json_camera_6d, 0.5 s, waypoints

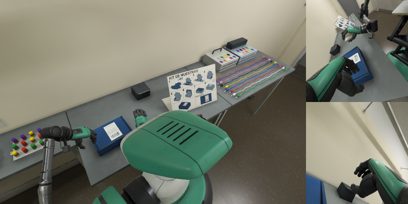R -108 86 1010, -31 -35 88, -11 -91 -40, 30, tips 14 24 124, 21 69 125, 4 69 125, -13 70 122, -27 71 110. L -344 224 857, -1 70 71, -75 46 -47, 40, tips 15 -19 125, 21 -74 125, 4 -74 125, -12 -75 122, -28 -77 109. Base. Camera 1752, 3 -68 -73
{"right": {"position": [-0.108, 0.086, 1.010], "rotation": [-0.945, 0.221, -0.240, -0.111, -0.910, -0.399], "gripper": 0.030, "thumb": [0.014, 0.024, 0.124], "index": [0.021, 0.069, 0.125], "middle": [0.004, 0.069, 0.125], "ring": [-0.013, 0.070, 0.122], "little": [-0.027, 0.071, 0.110]}, "left": {"position": [-0.344, 0.224, 0.857], "rotation": [0.660, 0.537, -0.524, -0.751, 0.464, -0.470], "gripper": 0.040, "thumb": [0.015, -0.019, 0.125], "index": [0.021, -0.074, 0.125], "middle": [0.004, -0.074, 0.125], "ring": [-0.012, -0.075, 0.122], "little": [-0.028, -0.077, 0.109]}, "base": [0.000, 0.000, 0.000]}

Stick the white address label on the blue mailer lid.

{"right": {"position": [-0.108, 0.087, 1.009], "rotation": [-0.944, 0.223, -0.242, -0.112, -0.910, -0.399], "gripper": 0.030, "thumb": [0.015, 0.024, 0.124], "index": [0.021, 0.069, 0.125], "middle": [0.004, 0.069, 0.125], "ring": [-0.013, 0.070, 0.122], "little": [-0.027, 0.072, 0.110]}, "left": {"position": [-0.344, 0.224, 0.858], "rotation": [0.661, 0.539, -0.523, -0.751, 0.465, -0.469], "gripper": 0.040, "thumb": [0.015, -0.019, 0.125], "index": [0.021, -0.074, 0.125], "middle": [0.004, -0.074, 0.125], "ring": [-0.012, -0.075, 0.122], "little": [-0.028, -0.077, 0.109]}, "base": [0.000, 0.000, 0.000]}
